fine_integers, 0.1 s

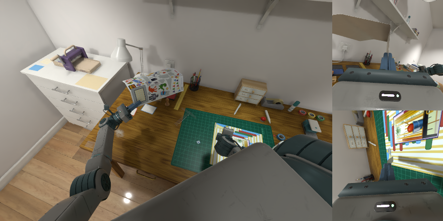R 346 -518 129, 42 -65 -64, -46 45 -76, 0. L 673 -132 256, 12 -94 33, -96 -3 26, 0. Head -26 50. Camera 122 -36 836, 57 -28 -77, -43 -90 0
34587,-51796,12874,-9414,25187,-12412,0,67330,-13232,25551,11186,-7315,12196,19,-4487,8780

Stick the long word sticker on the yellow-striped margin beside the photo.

34540,-51820,11716,-9465,25158,-12392,0,67311,-13240,25572,11165,-7310,12207,0,-4496,8784
